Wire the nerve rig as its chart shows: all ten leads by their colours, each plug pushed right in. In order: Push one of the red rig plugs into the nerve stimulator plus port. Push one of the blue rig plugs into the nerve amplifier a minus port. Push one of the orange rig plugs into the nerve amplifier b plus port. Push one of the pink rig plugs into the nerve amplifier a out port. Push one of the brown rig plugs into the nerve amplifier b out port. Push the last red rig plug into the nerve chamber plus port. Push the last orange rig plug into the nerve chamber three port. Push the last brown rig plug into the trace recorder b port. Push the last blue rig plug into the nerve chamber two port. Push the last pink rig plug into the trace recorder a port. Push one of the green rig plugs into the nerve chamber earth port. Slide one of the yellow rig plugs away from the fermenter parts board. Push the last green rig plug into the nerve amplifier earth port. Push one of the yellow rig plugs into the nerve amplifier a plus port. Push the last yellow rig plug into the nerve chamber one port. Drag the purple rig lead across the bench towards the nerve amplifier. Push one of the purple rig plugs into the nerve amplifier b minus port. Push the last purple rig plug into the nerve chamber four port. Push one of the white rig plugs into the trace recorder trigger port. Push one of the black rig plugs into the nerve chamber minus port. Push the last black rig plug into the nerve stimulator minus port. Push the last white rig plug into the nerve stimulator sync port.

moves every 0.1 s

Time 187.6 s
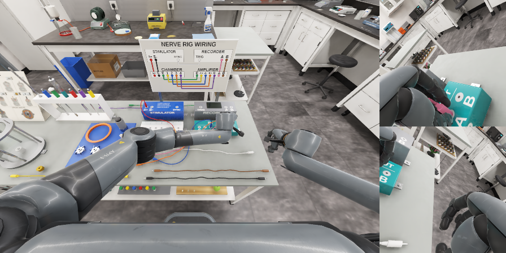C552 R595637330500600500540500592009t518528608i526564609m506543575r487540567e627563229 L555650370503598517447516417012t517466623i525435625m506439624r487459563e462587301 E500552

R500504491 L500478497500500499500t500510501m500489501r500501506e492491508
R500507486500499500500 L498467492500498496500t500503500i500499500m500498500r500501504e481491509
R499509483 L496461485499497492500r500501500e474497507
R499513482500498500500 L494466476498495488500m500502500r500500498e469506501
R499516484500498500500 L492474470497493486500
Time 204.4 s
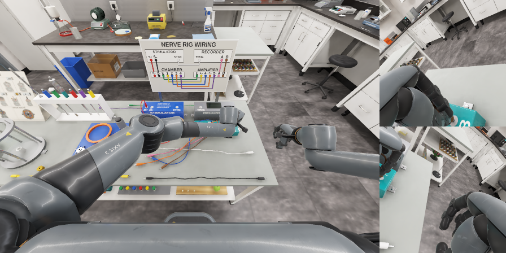C552 R600630331500600500535500594009t518529607i526564609m506544575r487540567e623527243 L565646370509599512436515425000t514460623i523456622m506441626r486457556e469577304 E500552

L499504499
L499506499e502499500
L499508499e503498500
L499509499e502500499
L498510499e502502499
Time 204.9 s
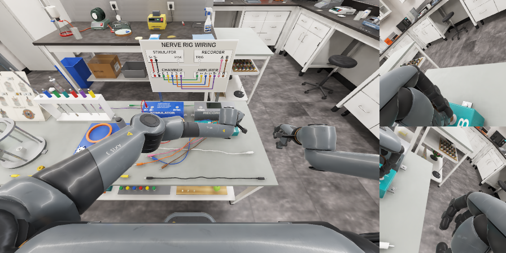C552 R601630331500600500535500594009t518529607i526564609m506544575r487540567e623527243 L565648370509599513436516425000t513460622i523456622m506441625r486457556e470576305 E500552

L498512499
L499513499
L499512499
L499511499
hold
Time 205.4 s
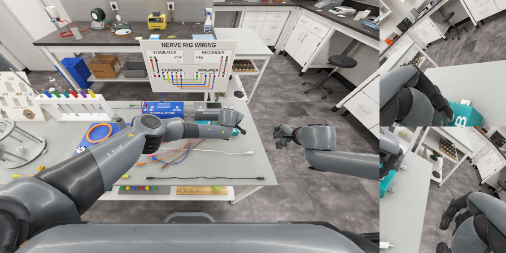C552 R601630331500600500535500594009t518529607i526564609m506544575r487540567e624528243 L564649370509599513436516425000t513459622i523455622m506441625r486457556e470577304 E500552

L499511500
hold
hold
L499504500t507478490i500505497m500517492r500500501
L499499500t505493497i501494501m500507496r500502504
L500498500t504510501i501485502m500496498r500500506
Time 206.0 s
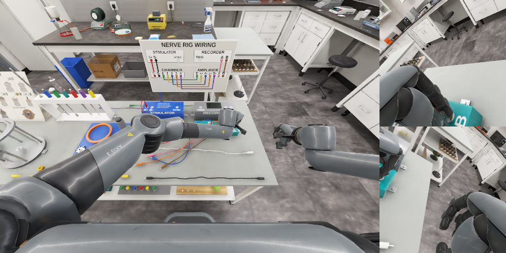C552 R600630331500600500535500594009t518529607i526564609m506544575r487540567e623527243 L564649370509599513436515425000t513459622i523454622m506440626r487458558e469576304 E500552

L499496500t503516502i502474504m500492499r500502508
L499488500t503515502i502477503m500492499r500502508
L498479501500499500500i502480502m500496499r500501507
L491471498500496500500i501494500m500498500r500500503
L479468495499491500500i500501500m500501500r500499500e469483515
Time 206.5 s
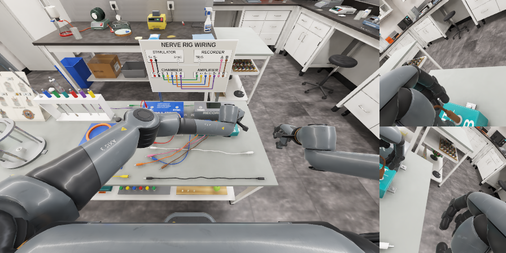C552 R600630331500600500535500594009t518529607i526564609m506544575r487540567e623527243 L562641369508599513438515423029t517474624i526428625m506430624r487460568e464573307 E500552

L468474491498487500500r500500499e464486513
L461484487498484500500m500501500r500500499e463493508
L459491487497483501500
L459494487496483501500
L459494487497483501500
